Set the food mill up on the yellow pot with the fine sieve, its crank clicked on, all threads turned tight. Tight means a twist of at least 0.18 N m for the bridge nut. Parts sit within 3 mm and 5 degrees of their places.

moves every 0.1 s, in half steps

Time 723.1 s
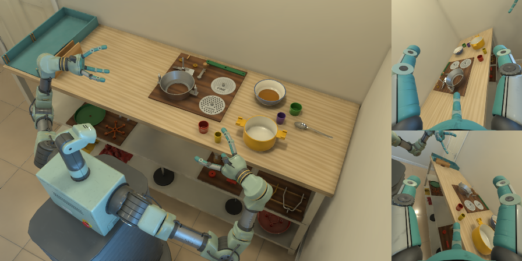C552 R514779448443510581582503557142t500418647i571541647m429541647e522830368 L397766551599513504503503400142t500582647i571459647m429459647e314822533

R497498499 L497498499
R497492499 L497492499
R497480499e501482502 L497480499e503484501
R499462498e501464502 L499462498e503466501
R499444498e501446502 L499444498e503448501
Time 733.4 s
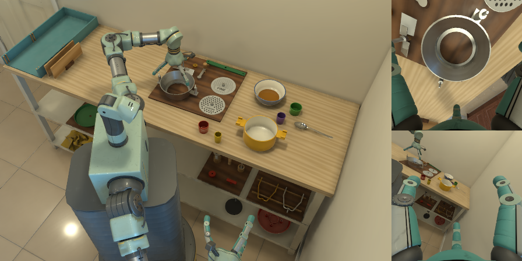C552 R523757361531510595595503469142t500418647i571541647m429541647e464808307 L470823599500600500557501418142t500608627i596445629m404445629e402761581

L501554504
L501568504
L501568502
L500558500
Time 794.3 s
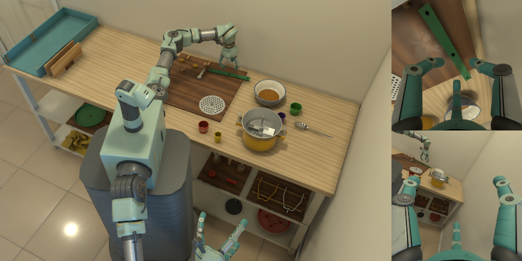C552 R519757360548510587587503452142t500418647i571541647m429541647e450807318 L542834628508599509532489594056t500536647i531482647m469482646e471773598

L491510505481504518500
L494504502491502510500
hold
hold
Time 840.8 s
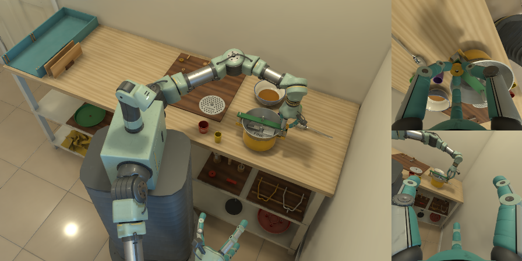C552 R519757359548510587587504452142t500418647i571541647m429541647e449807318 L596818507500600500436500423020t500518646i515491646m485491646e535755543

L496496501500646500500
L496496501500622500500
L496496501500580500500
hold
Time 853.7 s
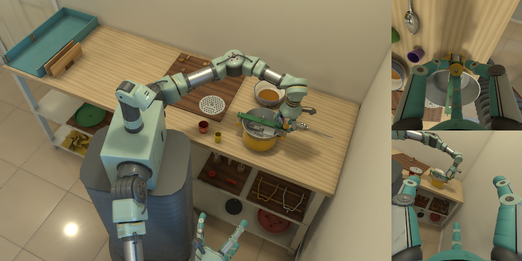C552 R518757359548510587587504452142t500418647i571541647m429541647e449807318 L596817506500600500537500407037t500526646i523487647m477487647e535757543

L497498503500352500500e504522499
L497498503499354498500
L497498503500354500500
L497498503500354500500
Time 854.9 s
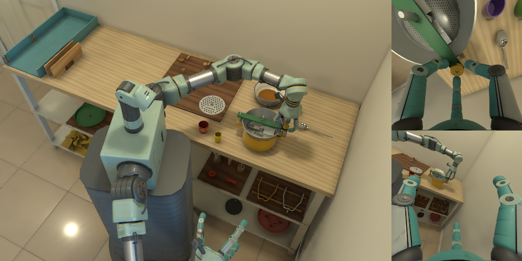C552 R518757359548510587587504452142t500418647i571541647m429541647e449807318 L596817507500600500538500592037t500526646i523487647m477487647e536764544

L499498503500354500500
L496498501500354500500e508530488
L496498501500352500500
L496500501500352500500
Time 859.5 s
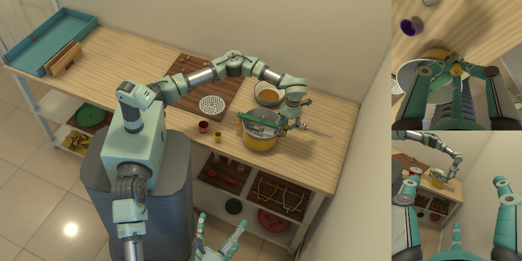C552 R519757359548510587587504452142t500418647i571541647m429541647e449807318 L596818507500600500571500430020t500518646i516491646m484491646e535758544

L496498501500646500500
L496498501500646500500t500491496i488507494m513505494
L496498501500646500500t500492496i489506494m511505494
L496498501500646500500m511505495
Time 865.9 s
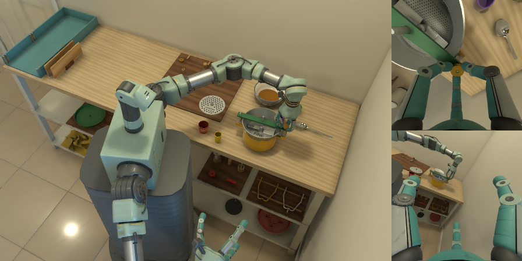C552 R519757359548510587587504452142t500418647i571541647m429541647e449807318 L596818507500600500569500573020t500519646i514491646m484491646e535763544

L497496503500618500500i486510491
L498498501500626500500
L498498501500630500500
L498496501500632500500
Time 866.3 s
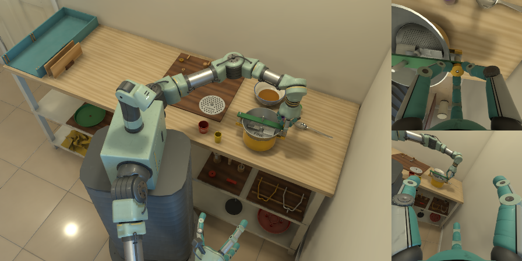C552 R518757359548510587587504452142t500418647i571541647m429541647e449807318 L596818507500600500599500516020t500519646i514491646m484491646e535761544

L496496501500632500500
L496496501500632500500
L496496501500632500500
L496496501500632500500
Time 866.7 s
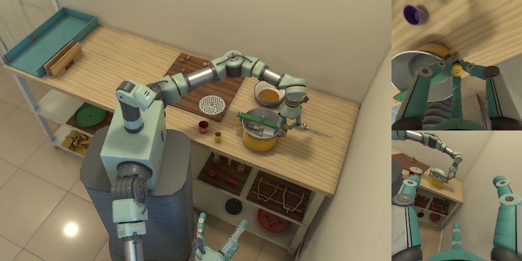C552 R519757359548510587587504452142t500418647i571541647m429541647e449807318 L596818507500600500585500448020t500519646i514491646m484491646e535759544

L496498501500632500500
L496498501498620501500
L496496501500598500500i487511492
L496496501500572500500
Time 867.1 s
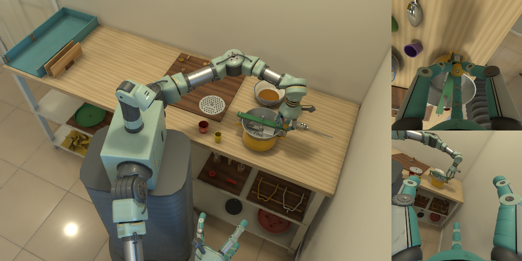C552 R518757359548510587587504452142t500418647i571541647m429541647e449807318 L596818507500600500536500407020t500519646i514490646m483492646e535757544

L496498501500548500500t500485492i486513490m521509488
L496498501500532500500t500483491i484515488m524510486
L496498501500522500500t500481490i482517487m526510484
L498496501500520500500
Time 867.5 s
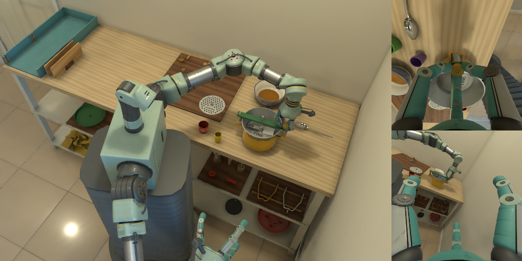C552 R519757359548510587587504452142t500418647i571541647m429541647e449807318 L596818507500600500514500401019t500518646i513490645m484492646e535756543

L498496501500520500500m526510485
L498496501500520500500i483518487
L496496501500520500500
L496496501500520500500
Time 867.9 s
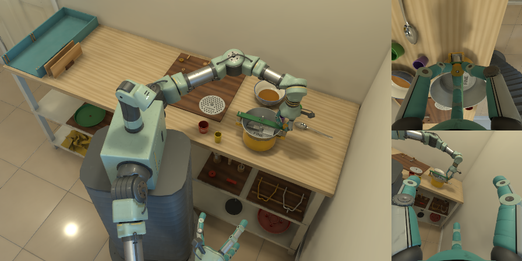C552 R518757360548510587587504452142t500418647i571541647m429541647e449807318 L596818507500600500504500400019t500518646i513490645m484492646e535756543

L496496501500520500500
L496496501500518500500
L496496501500518500500i484519487m526509485
L496496501500520500500
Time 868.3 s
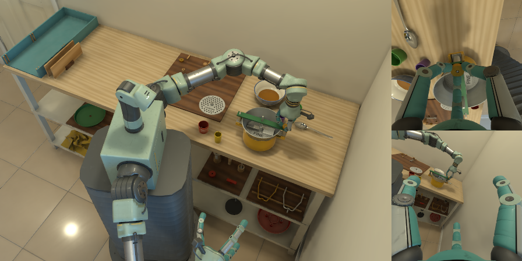C552 R519757359548510587587504452142t500418647i571541647m429541647e449807318 L596818507500600500494500400019t500518646i513490645m484492646e535756543

L496496501500520500500
L496496501497520499500
L498496501497520499500
L498496501500520500500
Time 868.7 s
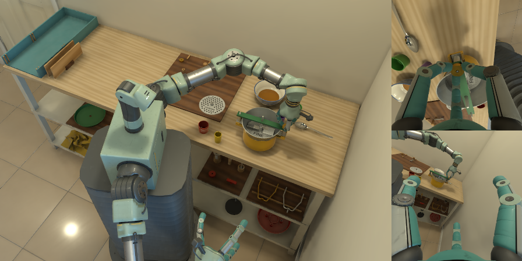C552 R519757359548510587587504452142t500418647i571541647m429541647e449807318 L596818507500600500484500401019t500518646i514491646m486490646e535755543

L498496501500520500500i484519487m523512485
L496496501500520500500
L496496501500520500500
L496496501500516500500
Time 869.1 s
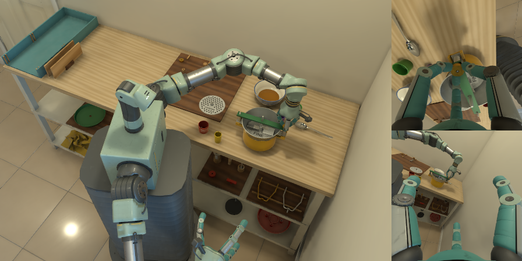C552 R519757359548510587587504452142t500418647i571541647m429541647e449807318 L596818507500600500474500404019t500519646i514491646m486490646e535755543

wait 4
Li484520487m523512486
hold
hold
hold
L496496501500506500500
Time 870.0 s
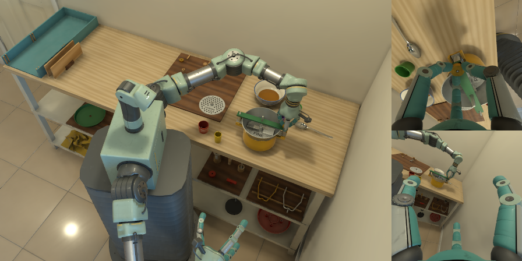C552 R519757359548510587587504452142t500418647i571541647m429541647e449807318 L596818507499600500470500405019t500519646i514491646m486491646e535755543

L496496501500510500500
L496496501500514500500
L498496501499514498500
L498496501499516498500i485521487m522511487
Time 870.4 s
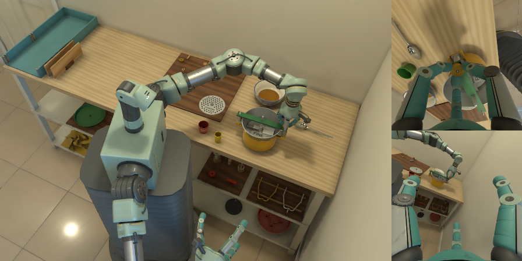C552 R519757359548510587587504452142t500418647i571541647m429541647e449807318 L596818507499600500465500406019t500519646i514491646m485491646e535755543

L498496501500516500500
L498496501500516500500
L498496501500514500500
L498496501500514500500
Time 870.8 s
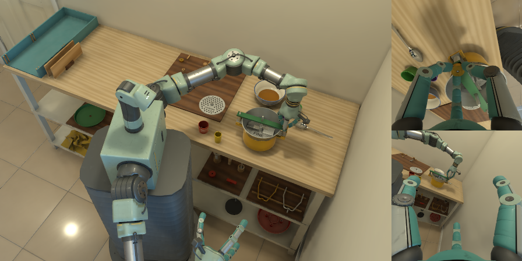C552 R519757360548510587587504452142t500418647i571541647m429541647e449807318 L596818507500600500458500409019t500519646i514491646m485491646e535755542

L496496501500514500500
hold
hold
hold
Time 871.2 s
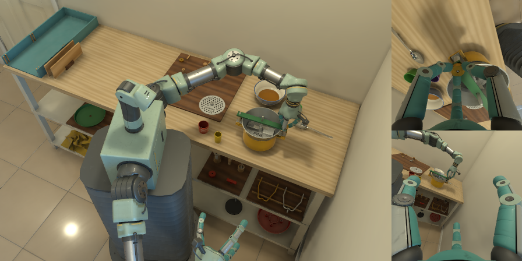C552 R519757359548510587587504452142t500418647i571541647m429541647e449807318 L596818507499600500453500411019t500519646i513491645m485491646e535755542

Lt500480489i486522487
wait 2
Lt500489496i491509495m512505495
Lt500499500i499500500m501500500
Lt500502500i501500500m499499500
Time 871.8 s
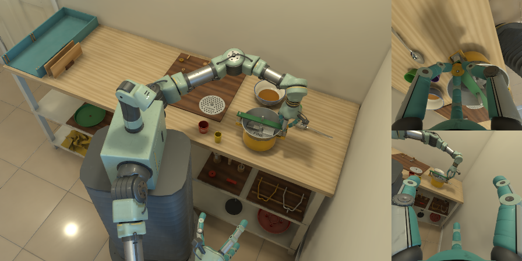C552 R518757359548510587587504452142t500418647i571541647m429541647e449807318 L596818507500600500453500412021t500520647i514489646m484491647e535755542

Lt500503500i503500500m498499500
Lt500504499i504500499m498499499
L498498501t500508500i509497500m493496500
Li511496500m491495500
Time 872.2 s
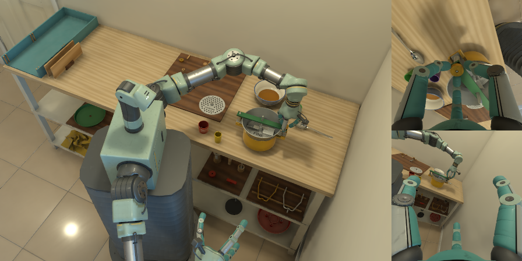C552 R518757359548510587587504452142t500418647i571541647m429541647e449807318 L596818506500600500453500412033t500526646i520487646m479488646e535754542

Li508496500m493496500
Lt500502500i504498500
Lt500501500
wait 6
L498480505497500499500
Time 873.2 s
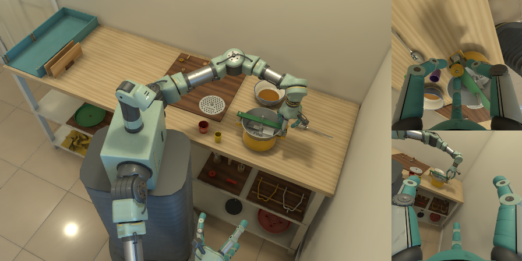C552 R518757359548510587587504452142t500418647i571541647m429541647e449807318 L596818506499600500453500412043t500530646i526485646m474485646e535755542

L499464509495498493500
L500454522490490480500
L500458534485482465500e457510589
L502462555474472448500e434528630
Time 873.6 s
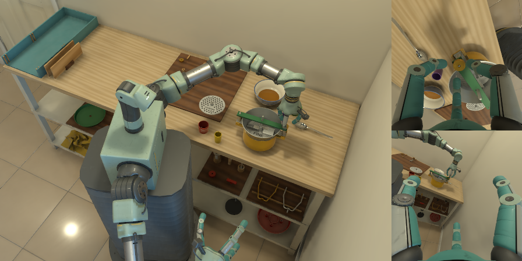C552 R519757359548510587587504452142t500418647i571541647m429541647e449807318 L597812508507600497456501410043t500530646i526485646m474485646e532753548

L501462570467464436500
L502454585460458430500
L500444596457452427500
L496432613457448431500
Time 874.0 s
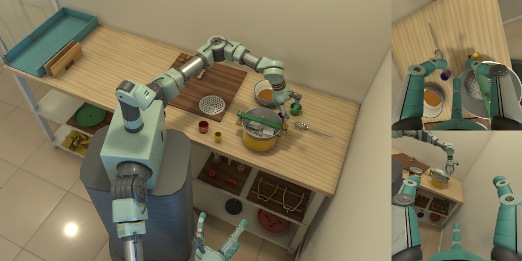C552 R518757360548510587587503452142t500418647i571541647m429541647e449807318 L598806520544589484475495403043t500530646i526485646m474485646e517760572

L494424629456444435500
L487424644458442445500
L482432655460440457500
L474448662463442469500
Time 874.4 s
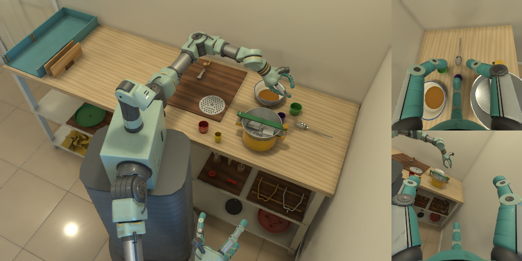C552 R518757360548510587587503452142t500418647i571541647m429541647e449807318 L598794541574566485501477403043t500530646i526485646m474485646e497767588

L467460665465442477500
L457476666468444484500
L448486666470446488500
L439494665472448489500
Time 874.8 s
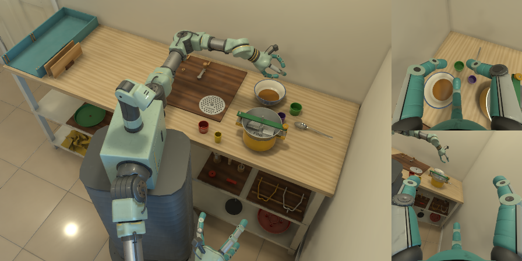C552 R518757360548510587587504452142t500418647i571541647m429541647e449807318 L593789567583556498527458413043t500530646i526485646m474485646e480770596

L431500661473450491500
L421504657476450492500
L414508651476450494500
L406512645478450493500e404510513
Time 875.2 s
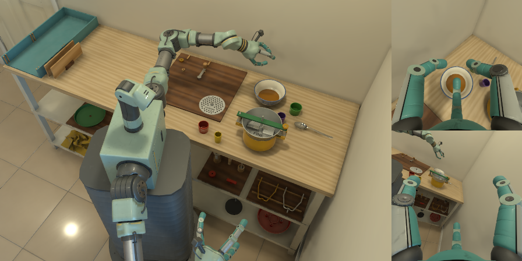C552 R518757360548510587587503452142t500418647i571541647m429541647e449807318 L582790593584553513546445430043t500530646i526485646m474485646e464771600

Re504500500 L400512641478450493500e407514508
L391514636477452491500e405518502
L387516631476452492500e408518499
L381520625477452491500
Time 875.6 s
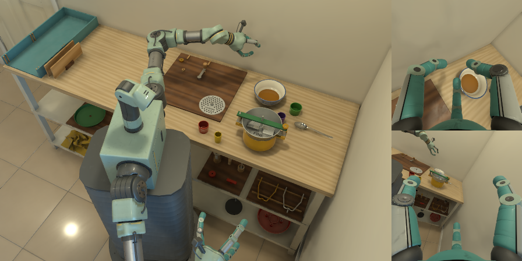C552 R518757360548510587587503452142t500418647i571541647m429541647e450807318 L566792615580552529559435452043t500530646i526485646m474485646e449773601

L374522619477452491500
L367524611477450490500
L362526604474450488500e403522481
L359532597474448488500e410528479
